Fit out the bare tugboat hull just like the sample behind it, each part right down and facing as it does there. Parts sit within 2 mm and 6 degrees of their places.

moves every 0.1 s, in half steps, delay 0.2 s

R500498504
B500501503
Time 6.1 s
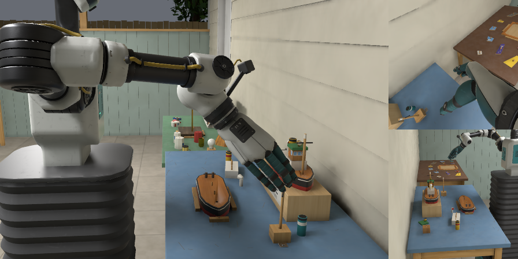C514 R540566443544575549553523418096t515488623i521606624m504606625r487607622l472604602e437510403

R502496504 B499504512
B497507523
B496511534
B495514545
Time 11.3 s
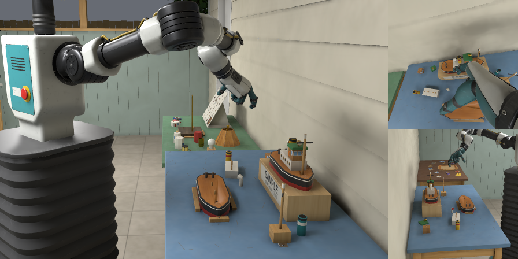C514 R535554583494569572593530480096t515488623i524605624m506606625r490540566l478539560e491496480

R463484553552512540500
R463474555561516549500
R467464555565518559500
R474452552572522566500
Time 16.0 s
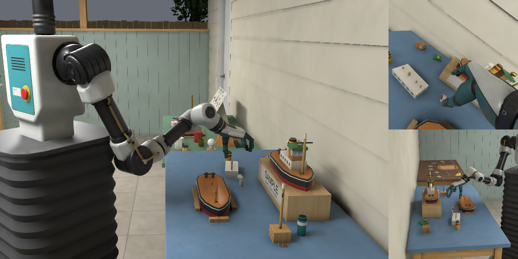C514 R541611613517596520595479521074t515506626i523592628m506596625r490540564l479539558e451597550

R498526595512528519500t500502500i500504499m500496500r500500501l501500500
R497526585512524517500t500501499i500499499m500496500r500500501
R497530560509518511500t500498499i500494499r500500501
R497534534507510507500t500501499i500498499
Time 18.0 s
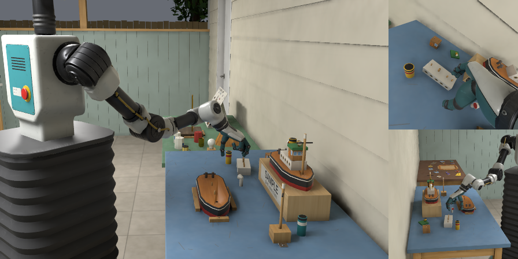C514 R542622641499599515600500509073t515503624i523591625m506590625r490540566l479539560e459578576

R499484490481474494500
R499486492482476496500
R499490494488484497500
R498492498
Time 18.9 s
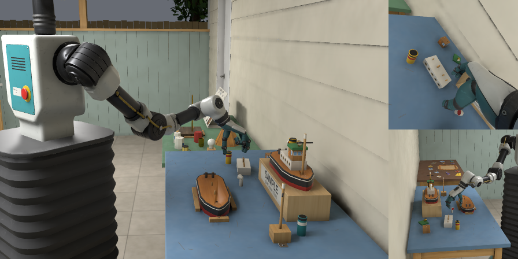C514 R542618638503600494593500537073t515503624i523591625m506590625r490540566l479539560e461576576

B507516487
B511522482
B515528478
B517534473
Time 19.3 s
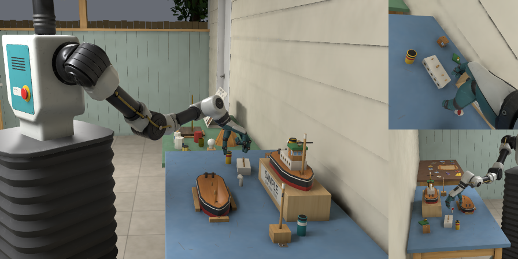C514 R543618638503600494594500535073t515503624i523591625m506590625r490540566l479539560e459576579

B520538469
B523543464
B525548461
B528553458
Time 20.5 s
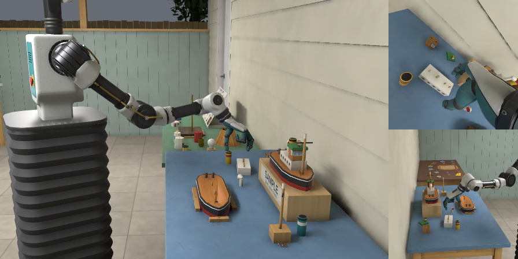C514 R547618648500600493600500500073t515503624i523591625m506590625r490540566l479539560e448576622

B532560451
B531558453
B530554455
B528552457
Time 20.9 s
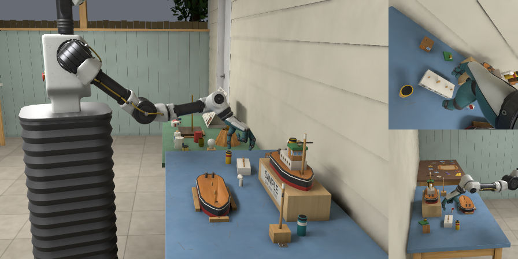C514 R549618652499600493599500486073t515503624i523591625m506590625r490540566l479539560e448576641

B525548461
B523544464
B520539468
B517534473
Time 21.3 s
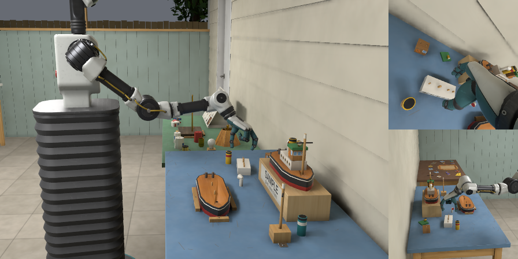C514 R553618654498600493596500473073t515503624i523591625m506590625r490540566l479539560e450576657

B515528477
B512522482
B508516487
B504509492
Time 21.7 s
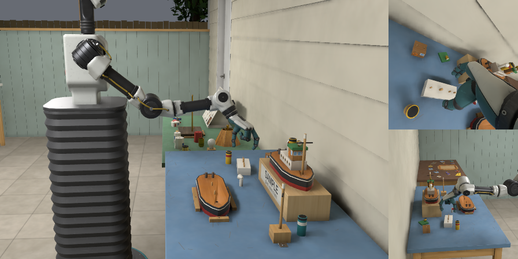C514 R555617656498600493593500463073t515503624i523591625m506590625r490540566l479539560e453576667

hold
hold
hold
hold
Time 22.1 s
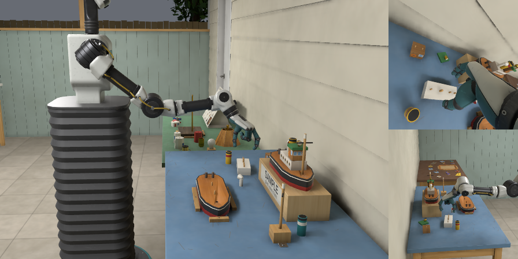C514 R556618657498600493592500461073t515503624i523591625m506590625r490540566l479539560e454577670

hold
hold
hold
hold
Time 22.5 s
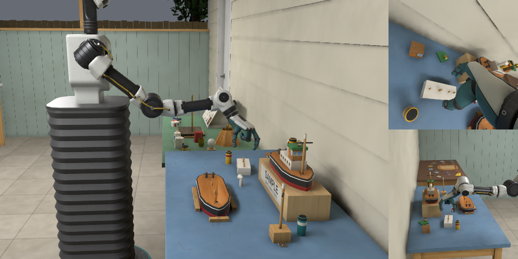C514 R555618656497600494592500461073t515503624i523591625m506590625r490540566l479539560e454576670

hold
R496500498492490503500
R496502498484478505500
R496504498482474506500
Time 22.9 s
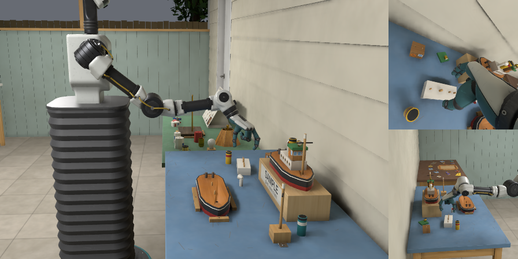C514 R555618656498600493592500461073t515503624i523591625m506590625r490540566l479539560e454576670

R496504498482474506500
R494506497482474506500
R494508497482474504500
R494518499486480501500
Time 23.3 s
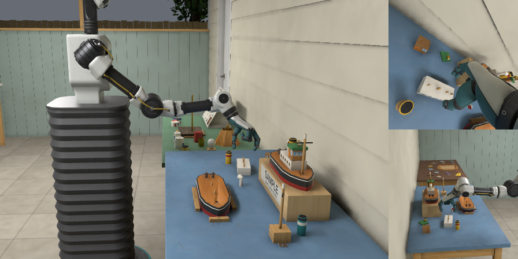C514 R555619655496598483597500475073t515503624i523591625m506590625r490540566l479539560e454577670

R496524500490486501500
R496518500
hold
hold
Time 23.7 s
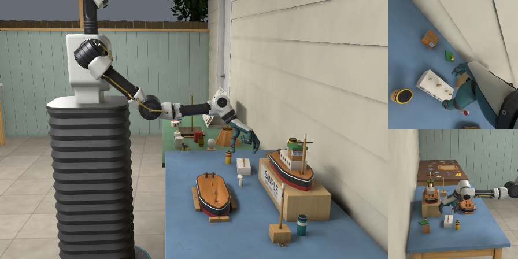C514 R554623654498596471600500492073t515503624i523591625m506590625r490540566l479539560e452579670

R498496502
R498500502
R500520502
R502542502498500498500
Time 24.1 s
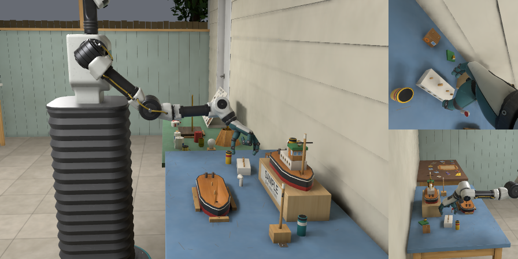C514 R554624653498595470600500493073t515503624i523591625m506590625r490540566l479539560e452579670

R500552500
R500548500t500502500i500498500
R498534502t500508501i500495501m500496500r500500499l500500499
R498522502t500502500i500498500m500499500r500500499
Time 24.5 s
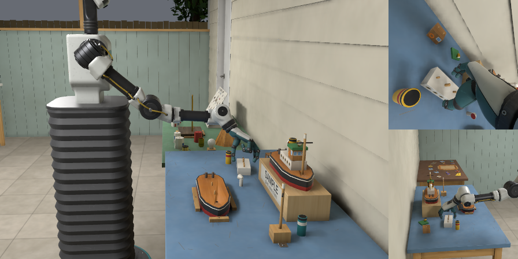C514 R555632653498595469600500492073t515503624i523591625m506590625r490540566l479539560e452578670

Rt500510500i500494500m500495499
R498500500t500498500i501500500m500499500r500500501
Rt500498500r500500501l500500501
Rt500498500i500489500m500490501
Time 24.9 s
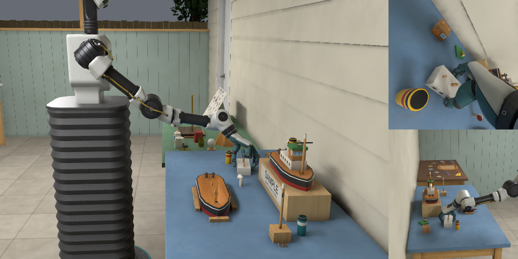C514 R555638653498595469600499492062t515510625i523586625m506587625r490540565l478539559e453577670

Rt500498500i500488500m500488500
Ri500488500m500488500
Rt500505500i500501500m500500499l501500499
Rt501517498i499498499m500498498r500500498l501500498
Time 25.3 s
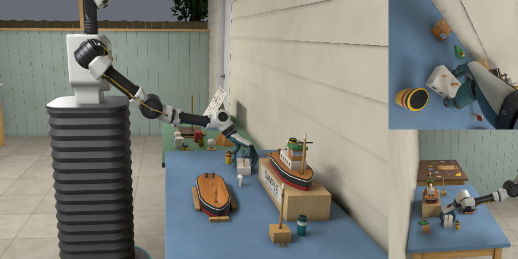C514 R555638653498595469600499492055t515507625i524577626m506577626r490540566l478539560e453577669

Rt502532495i499490498m500491497r500500497l501500497
Rt503537491i498483496m499484495
Rt502533492i498482496m499483495r500500497l501500497
R498486502t502535491i498479496m499480495r500500497
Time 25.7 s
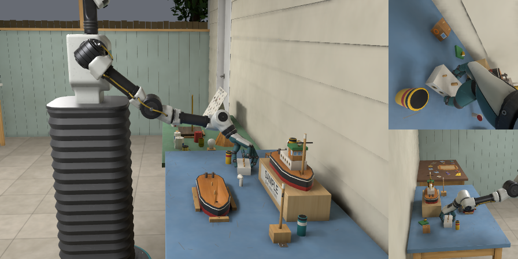C514 R555638653498595469600499492049t515514624i524577625m507577625r490540564l479539558e453577669

R498468502l501500498
R498456502r500500497l500500498
R496454502t502536490m500482494l500500498
R496464502
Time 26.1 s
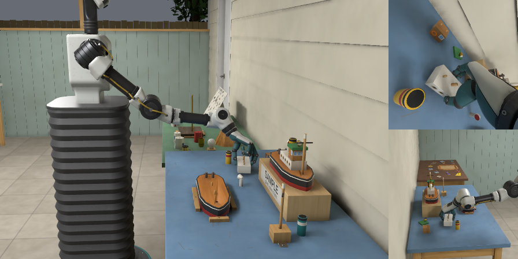C514 R555635653498595469600499492048t515513625i523576625m506576625r490540561l479539555e453578670

R498480502t502537490i499481495r500501497l500501498
hold
R498496502
hold
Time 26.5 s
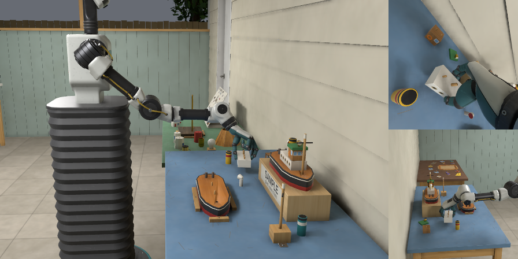C514 R555630653499595469600499493048t515513624i524576626m507576625r490540559l479539553e452579670

Ri498482496r499501499l500501499
hold
R496494502
Rr500502499l500501499
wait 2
R486484481500498500500
R476470456
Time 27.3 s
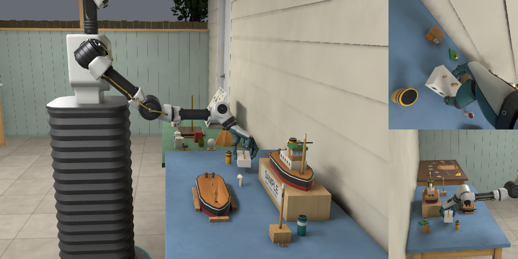C514 R555629653498595469600499492048t515513624i524575625m507576625r490543556l478542551e452579670

R464458431500498500500t503536491
R459452419500496500500
R454450410500496500500
R454450408500496500500
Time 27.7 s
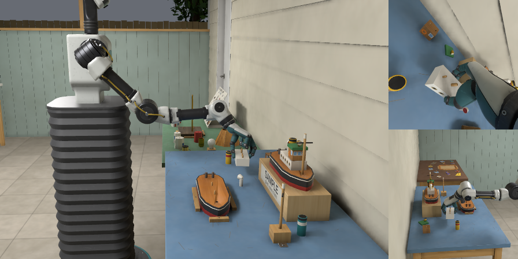C514 R551625645499595469600499494048t515513624i524575625m507576625r490543556l478542550e448583665

R452456406498496500500
R451462404498496500500
R451472402500496500500
R451480402500496500500
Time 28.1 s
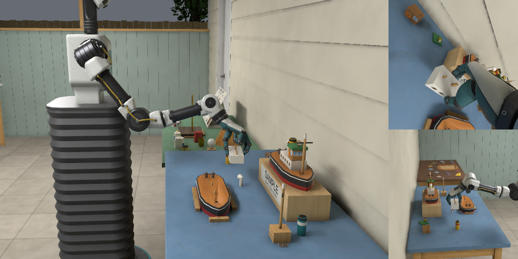C514 R542616625500595469600499497048t515513624i524575625m507576625r490543556l478542550e441589650

R449490400500494500500
R449500400
R451510402498496498500
R451516404498496498500
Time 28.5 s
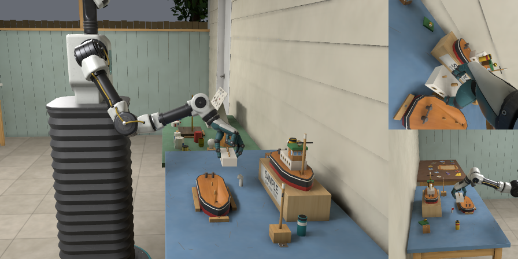C514 R532612603502595469600499501048t515513624i524575625m507576625r490543556l478542550e432589629

R452518406500496500500
R456518413500496500500
R469526439t504536491
R481534466
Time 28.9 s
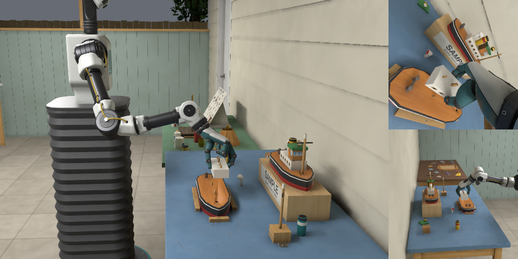C514 R523616582503595469600498504048t515513624i524575625m507576625r490543556l478542550e420583609

R491524489
hold
hold
hold
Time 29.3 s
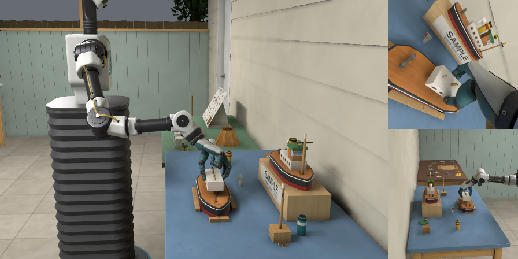C514 R518623573503595469600498505048t516513624i524575625m507575625r490543556l478542550e415581604

hold
hold
R500496502500498500500
R502496502
hold
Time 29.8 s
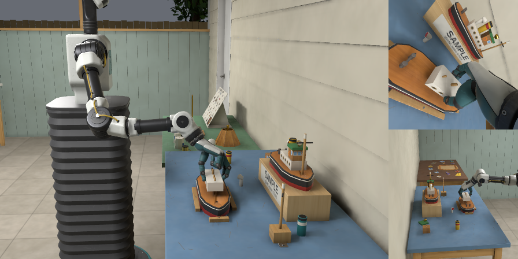C514 R518623573503595468600498505048t516513624i524575625m507575625r490543556l478542550e415581604

hold
hold
R497496506
R495496508500498500500
hold
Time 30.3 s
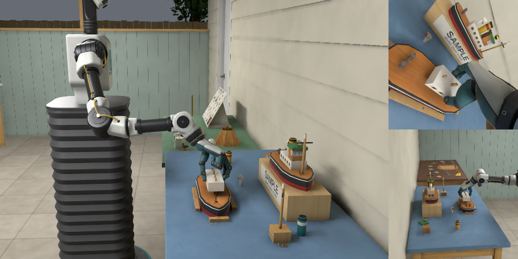C514 R519623573504595468600498506048t516513624i524575625m507575625r490543556l478542550e415581604

hold
hold
R500502502
R500506500
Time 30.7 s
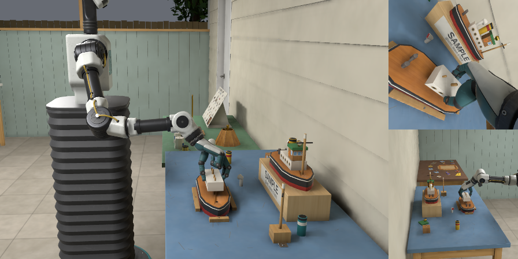C514 R518623573504595469600498507048t516513624i524575625m507575625r490543556l478542550e414581604

R500506502498500502500
R500504502
R498506502
R498506502
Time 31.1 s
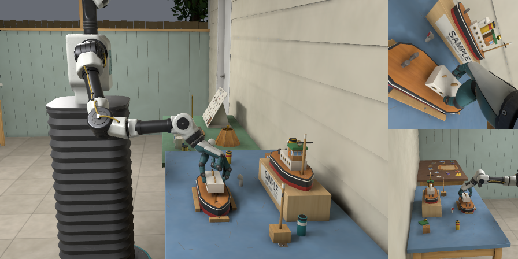C514 R518625573503595468600499507048t516513624i524575625m507575625r490543556l478542550e415581605

hold
Rt503537490
hold
hold
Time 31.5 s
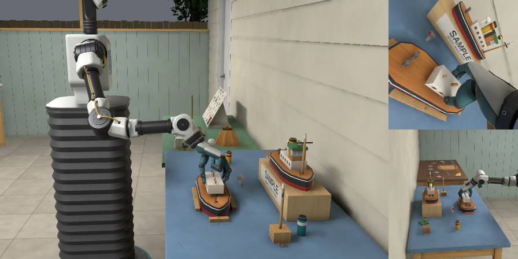C514 R518625573503595468600499507048t516513624i524575625m507575625r490543556l478542550e416582606

R498496502
R498490502
R498484500
R498480502
R498484502
hold
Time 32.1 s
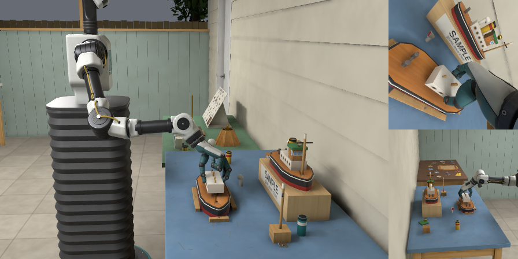C514 R518624573503595468600499507048t516513624i524575625m507575625r490543556l478542550e415581605

hold
hold
R498500502502498498500
R498506504
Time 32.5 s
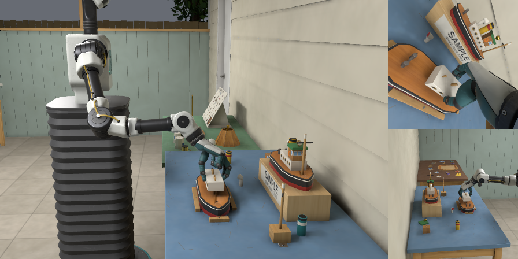C514 R518623573503595468600499507048t516513624i524575625m507575625r490543556l478542550e415581604

R498508504
R500506504
R500504502
R498504502
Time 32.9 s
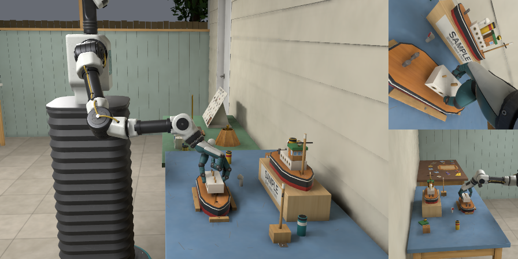C514 R518625573504595469600498508048t516513624i524575625m507575625r490543556l478542550e415581605

hold
Rt502537490
hold
hold
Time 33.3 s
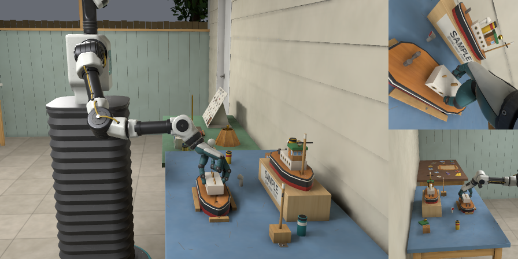C514 R518626573504595469600498507048t516513624i524575625m507575625r490543556l478542550e415582605

R500500502
R500506502
R500510502
R500510502t501529494i498486497m499487496
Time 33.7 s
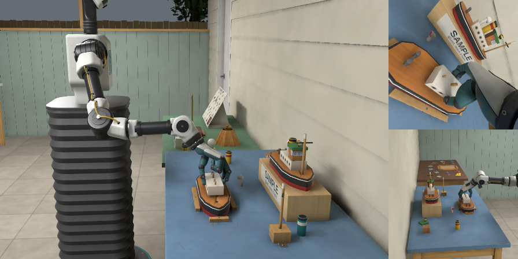C514 R518627573504595469600498507048t516513624i524575625m507575625r490543556l478542550e415582605

R500506502t500510499i499495499m500495499
Rt500499500i500501500m500501500
Rt500497500i501504500m500503500
Rt501496500i501505500m500505500
